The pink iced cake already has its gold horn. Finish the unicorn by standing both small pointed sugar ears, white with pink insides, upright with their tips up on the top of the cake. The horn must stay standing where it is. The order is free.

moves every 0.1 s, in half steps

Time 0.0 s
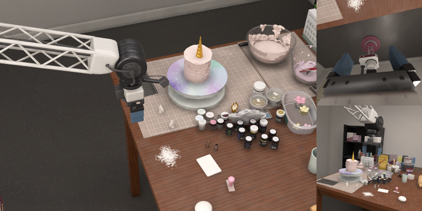C544 R474763520500600500529500404094e323677495

hold
R502510508
R508524521500500500492
R516544537501496497500
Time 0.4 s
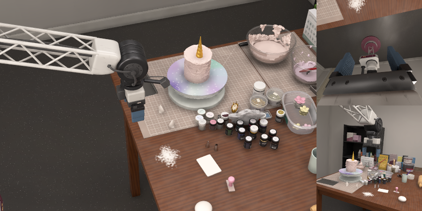C544 R475766523500600500529500404086e325678496

R521562550503492492486
R524576562504490489500
R527582567504488487485
R528582569506486486500
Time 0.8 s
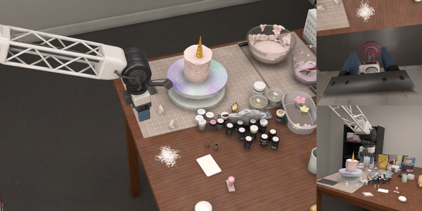C544 R480782536508600503537500407057e332679499

R529580571508484485485
R531584570506484486500
R529584571505484484493
R528584569508484485500
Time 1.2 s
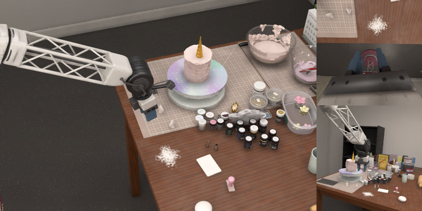C544 R486800551518598509547500412036e341683504

R531582570510484484500
R531586567508486485500
R531586567509486487500
R531584561509486487500
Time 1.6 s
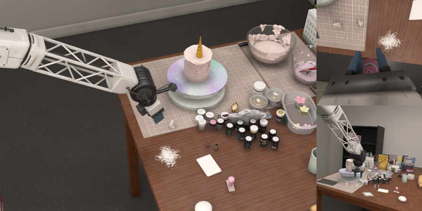C544 R492818565525595517556500417036e352687510

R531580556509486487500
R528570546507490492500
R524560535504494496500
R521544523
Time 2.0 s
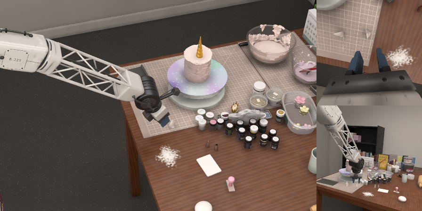C544 R497832574529593523562500421036e363693516

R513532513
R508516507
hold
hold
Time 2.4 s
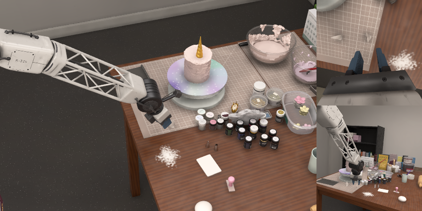C544 R498835576529593523562500421036e367695518

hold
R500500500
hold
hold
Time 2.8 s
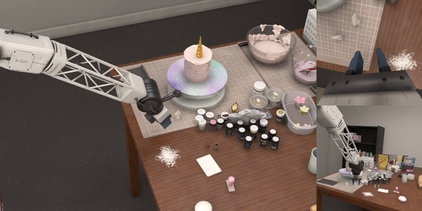C544 R498835576529593523562500421036e367695518

R502498508500504500500
R504494521500510500500
R504492534500520500500
R505490542500528500500
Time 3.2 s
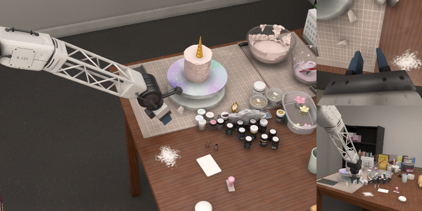C544 R499834581532593520553500415036e367695520

R508492543500530500500
R509494540500528500500
R509502531500524500500
R509508522500518500500
